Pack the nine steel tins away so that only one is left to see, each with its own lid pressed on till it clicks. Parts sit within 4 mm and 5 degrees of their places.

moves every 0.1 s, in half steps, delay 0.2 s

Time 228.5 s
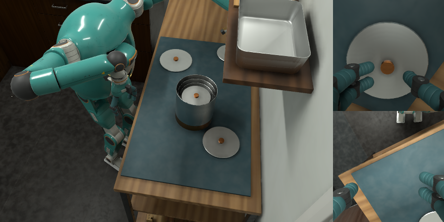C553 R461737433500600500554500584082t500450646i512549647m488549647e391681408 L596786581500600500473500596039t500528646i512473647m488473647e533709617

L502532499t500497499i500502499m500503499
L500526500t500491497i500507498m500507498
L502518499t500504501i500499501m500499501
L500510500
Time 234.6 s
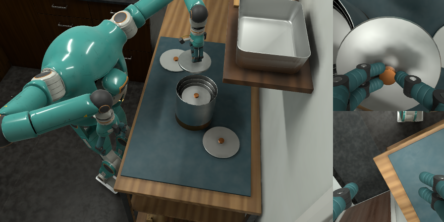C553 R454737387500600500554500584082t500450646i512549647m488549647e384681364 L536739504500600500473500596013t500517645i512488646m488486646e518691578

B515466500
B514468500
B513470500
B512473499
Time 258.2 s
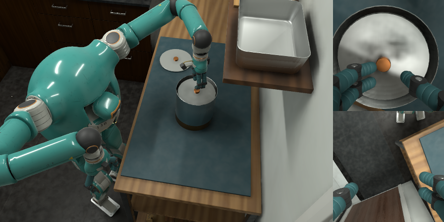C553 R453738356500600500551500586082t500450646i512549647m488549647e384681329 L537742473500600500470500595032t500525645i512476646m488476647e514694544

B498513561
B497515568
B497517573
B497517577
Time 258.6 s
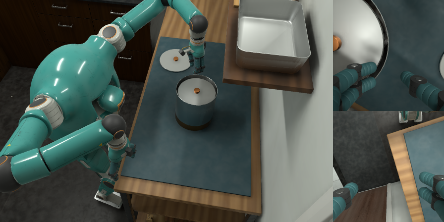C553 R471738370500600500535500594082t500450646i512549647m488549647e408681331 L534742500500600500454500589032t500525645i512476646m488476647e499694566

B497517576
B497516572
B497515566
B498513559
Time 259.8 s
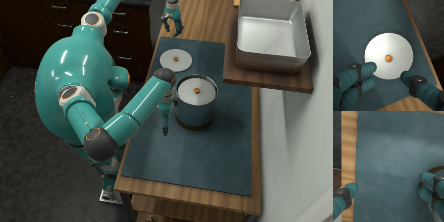C553 R502738412500600500497500600082t500450646i512549647m488549647e459681353 L511742557500600500424500565032t500525645i512476646m488476647e453694604

hold
hold
hold
L505510505t500505500i500495500m500495500
L509524513500502500500
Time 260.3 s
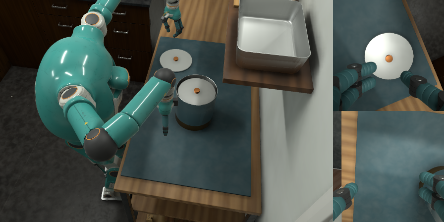C553 R502738413500600500497500600082t500450646i512549647m488549647e459681353 L511742557500600500424500565032t500525645i512476646m488476647e453694604

L510550517
L510572517t500502500
L510590517500502500500
L512596517
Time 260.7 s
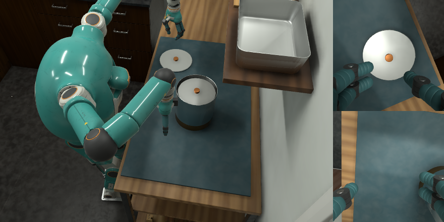C553 R502738413500600500497500600082t500450646i512549647m488549647e459681353 L513752560500600500424500565042t500530645i512471646m488471647e453697605

L512600517500502498500
L512596517500502498500
L511586515e510524500
L509570514500502500500
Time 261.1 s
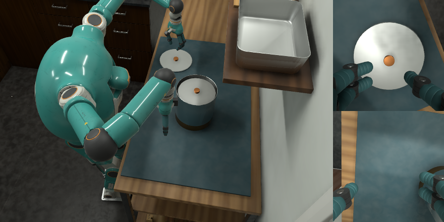C553 R502738413500600500497500600082t500450646i512549647m488549647e459681353 L516773564500600500425500566042t500530646i512471646m488471647e454704606

L506550510
L503532505
L501516502
hold
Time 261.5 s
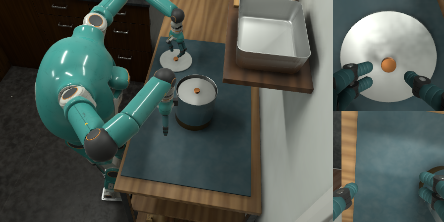C553 R502738413500600500497500600082t500450646i512549647m488549647e459681353 L517785566500600500426500567042t500530646i512471646m488471647e456708606

hold
hold
L500514500t500499500m500502500
L500530502t500492498i500506499m500507498
L500536502t500497500i500503500m500504500
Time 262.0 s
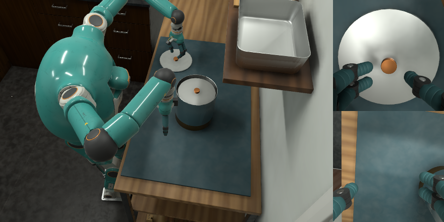C553 R502738413500600500497500600082t500450646i512549647m488549647e459681353 L517786566500600500426500567042t500530646i512471646m488471647e456709606

L502532500t500493498i500505499m500506498
L500526500t500485496i500512497m500512497
L500518500t500498500i500502500m500502500
Lt500504502i500498501m500497501
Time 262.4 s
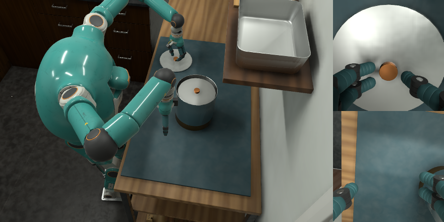C553 R502738413500600500497500600082t500450646i512549647m488549647e459681353 L517793566500600500426500567031t500524644i512475646m488476646e458712606

L500504498t500509503m500493502
Lt500507502
Lt500497501i500503501m500503501
Lt500495500
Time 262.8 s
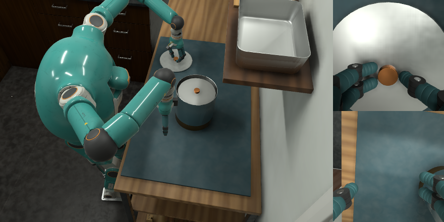C553 R502738413500600500497500600082t500450646i512549647m488549647e459681353 L517795566500600500426500567032t500525645i512476646m488476646e458712606

Lt500494499i500505500
Lt500494500i500506500m500506500
Lt500497500i500506500m500506500
Lt500499500i500505500m500506500
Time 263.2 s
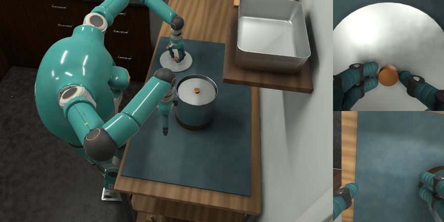C553 R502738413500600500497500600082t500450646i512549647m488549647e459681353 L517795566500600500426500567026t500522646i512479647m488479647e458712606

Lt500501499i500506499m500501499
Lt500491497i500505498m500506498
Lt500479492i500512495m500514494
Lt500471487i500518492m500520492
Lt500477490i500515494m500517493
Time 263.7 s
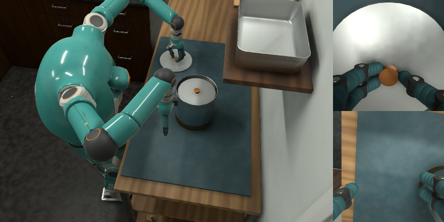C553 R502738413500600500497500600082t500450646i512549647m488549647e459681353 L517795566500600500426500567020t500521646i512485647m488482647e458712606

hold
Lm500518493
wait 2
L500484500
L499466494
L499448471
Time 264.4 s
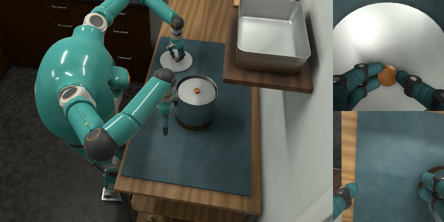C553 R502738413500600500497500600082t500450646i512549647m488549647e459681353 L517795566500600500426500567018t500518645i512485646m488482647e458712606

L498438446
L499430428t500476489i500517493m500520492
L496428421t500474487i500519491m500522490e532474477
L495428417t500471485i500521490m500524489
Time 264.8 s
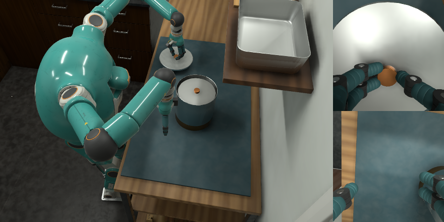C553 R502738413500600500497500600082t500450646i512549647m488549647e459681353 L517783558500600500426500567018t500518645i512485646m488482647e459709605

L495428417
L497428417500500500500
L497428417
L497426417
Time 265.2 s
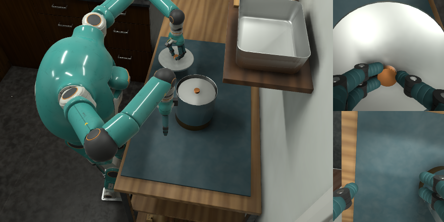C553 R502738413500600500497500600082t500450646i512549647m488549647e459681353 L516766539500600500426500567017t500518645i512485646m488483647e468703597

L495428417e543466449
L495430417
L496434415
L498446407
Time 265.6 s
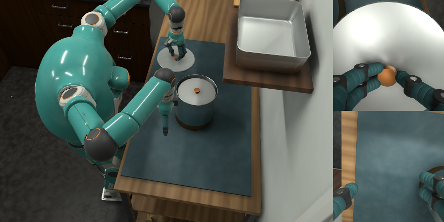C553 R502737413500600500497500600082t500450646i512549647m488549647e459681353 L515752523500600500426500567017t500518645i512485646m488483647e476698590

L495456398
L494474396e542478418
L494488394e539482413
L495496392e536488410
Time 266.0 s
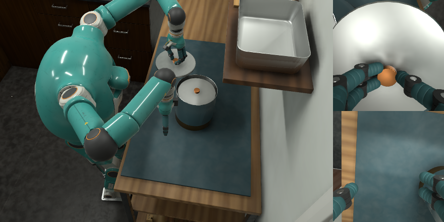C553 R503738413500600500497500600082t500450646i512549647m488549647e459681353 L513741500500600501426499567017t500518645i512485646m488483647e488691570

L495498392498498500500e530494407
L494500404e522496415
L496500421e513496429
L497504442
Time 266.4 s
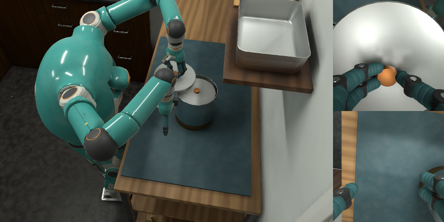C553 R503737413500600500497500600082t500450646i512549647m488549647e459681353 L512740477500600500425499566017t500518645i512485646m488483647e494689550

L499500463
L498502483
hold
L500498500
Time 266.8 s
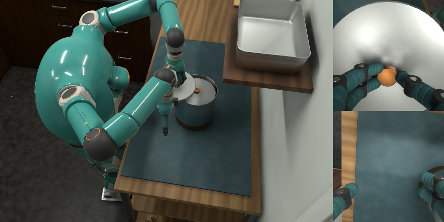C553 R502738413500600500497500600082t500450646i512549647m488549647e459681353 L511741468500600500425499566017t500518645i512485646m488483647e496689542

hold
L502500499
L515498499500500498500
L533496500
L558500499499500496500
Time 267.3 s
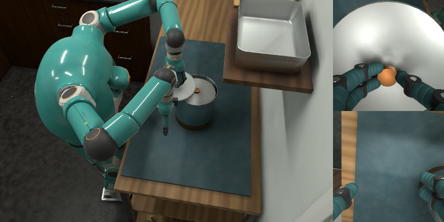C553 R502738413500600500497500600082t500450646i512549647m488549647e459681353 L512741468500600500425500566017t500518645i512485646m488483647e496690542

L576506500499500494500
L581512499499500494500
L572514499501502494500
L553512500
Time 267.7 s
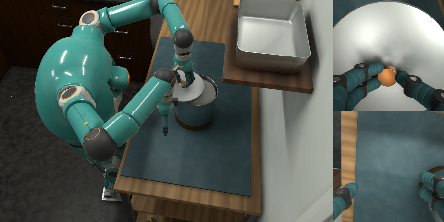C553 R502738413500600500497500600082t500450646i512549647m488549647e459681353 L523741468503600500425502566017t500518645i512485646m488483647e496691539

L535508500500500498500
L516506500
L504508499e500496500
L500506500
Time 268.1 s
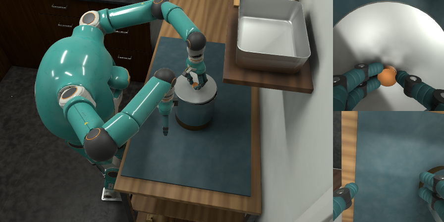C553 R502738413500600500497500600082t500450646i512549647m488549647e459681353 L535744468505600500426503567017t500518645i512485646m488483647e498694534

L500506500
L502502500
L504502499
L506500499
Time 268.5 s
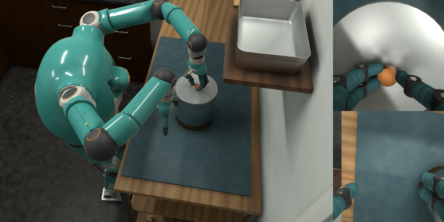C553 R502738413500600500497500600082t500450646i512549647m488549647e459681353 L536745468505600500425504567017t500518645i512485646m488483647e498694534

L504500499500500502500
L502502500499500504500
L502504500501500504500
L502506500501500504500
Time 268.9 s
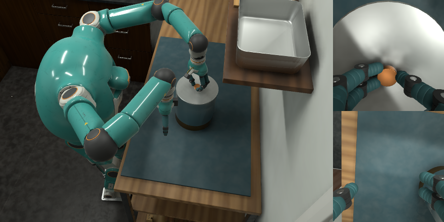C553 R502738413500600500497500600082t500450646i512549647m488549647e459681353 L537746468504600500425503567017t500518645i512485646m488483647e498695533

L500504500
hold
hold
L500500500
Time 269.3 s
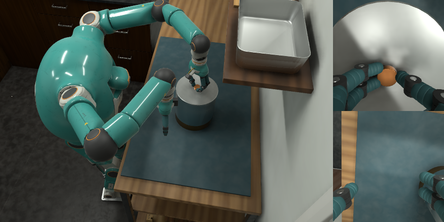C553 R502738413500600500497500600082t500450646i512549647m488549647e459681353 L537747468502600500425501567017t500518645i512485646m488483647e498695532

L500504500
L500508500
L500508500
L500512500
L500516500
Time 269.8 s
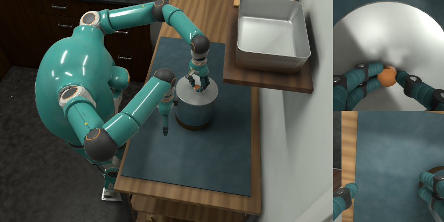C553 R502738413500600500497500600082t500450646i512549647m488549647e459681353 L537747468502600500425502567017t500518645i512485646m488482647e498696533

L500520500
L500524500t500473486m500525488
L500526500t500472486m500524490
L502528500
L502532500
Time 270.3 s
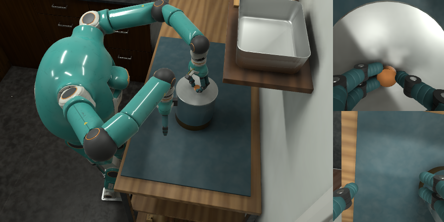C553 R502738413500600500497500600082t500450646i512549647m488549647e459681353 L537748468502600500425502567017t500517644i512485646m488482646e498696533

R504502499 L502500500500500500500
R504502499
L502502500500500500500
hold
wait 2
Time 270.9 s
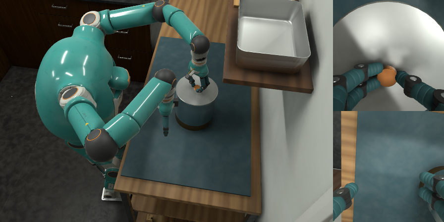C553 R503738413500600500497500600082t500450646i512549647m488549647e459682353 L537747468502600500425501567017t500517645i512485646m488482647e498696533

L502500500t500477489i500517493m500519492
Lt500491497i500507498m500508498
Lt500501500i500499500m500499500
L500496500t500502500i500498500m500498500
L500484500t500503500i500497500m500497500
L499470504t500499500i500501500m500501500
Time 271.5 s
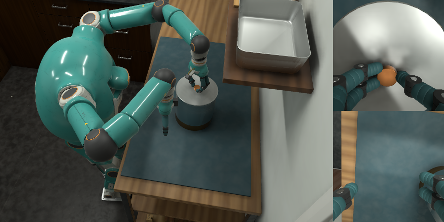C553 R502738413500600500497500600082t500450646i512549647m488549647e459681353 L537747468502600500425502567020t500519645i512483646m488481647e498696533

L492464517t500503500i500496500m500497500
L482468533501500502500t500512500i500487500m500489500
L470474559t500521500i500478500m500480500
L458480580t500523500i500476500m500477499e484484593
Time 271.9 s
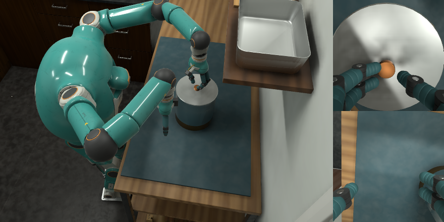C553 R503738413500600500497500600082t500450646i512549647m488549647e459681353 L536742469502600500425502567022t500520645i512482646m488480647e498694534

L452486591e477486604
L449486595e472492602
L447488594m500496500e466494599
L449486593e457492595
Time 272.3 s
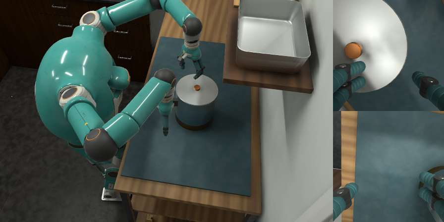C553 R503738413500600500497500600082t500450646i512549647m488549647e459681353 L528737484502600500425501567068t500543645i512459647m488458647e494690551

R500500500 L449490595t500501500i500499500e452496591
L449490595e446498588
L448496597501500504500e441502585
L451498595e433504583
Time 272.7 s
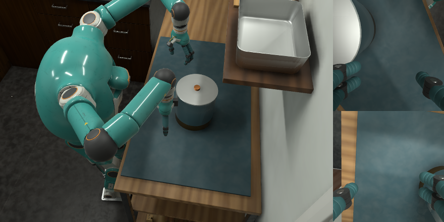C553 R503738413500600500497500600082t500450646i512549647m488549647e459681353 L516734507502600500425501567075t500546645i512455647m488454647e482689577

L449500595e426504577
L449508593e421506572
L456510582
L463510567
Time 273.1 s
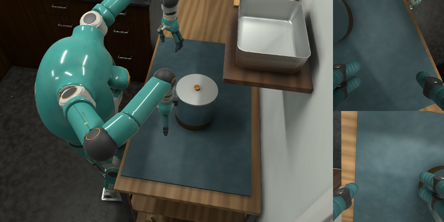C553 R503738413500600500497500600082t500450646i512549647m488549647e459681353 L506734525501600500425501567075t500546645i512455647m488454647e471689591

L474510549501500502500
L484506531
L492504515
hold
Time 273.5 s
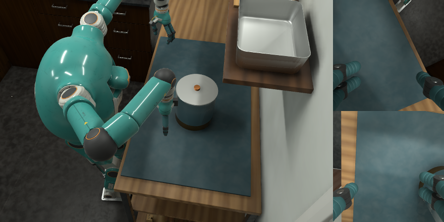C553 R502738413500600500497500600082t500450646i512549647m488549647e459681353 L498736541500600500425500567075t500546645i512455647m488454647e455691602

hold
hold
hold
hold
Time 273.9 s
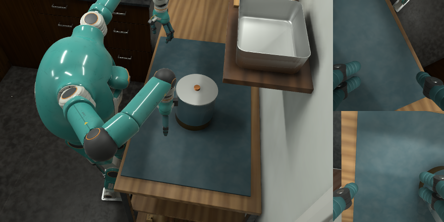C553 R503738413500600500497500600082t500450646i512549647m488549647e459681353 L497736542500600501425500567075t500546645i512455647m488454647e454691602

hold
hold
hold
hold
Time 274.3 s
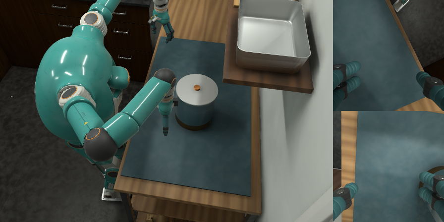C553 R503738413500600500497500600082t500450646i512549647m488549647e459681353 L497736542500600501425500567075t500546645i512455647m488454647e455691602

hold
hold
hold
hold
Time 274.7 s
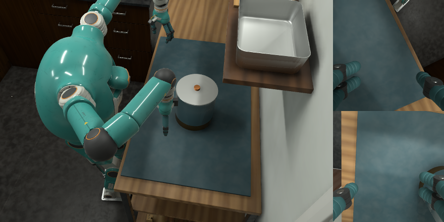C553 R503738413500600500497500600082t500450646i512549647m488549647e459681353 L497736542500600501425500567075t500546645i512455647m488454647e455691602

done
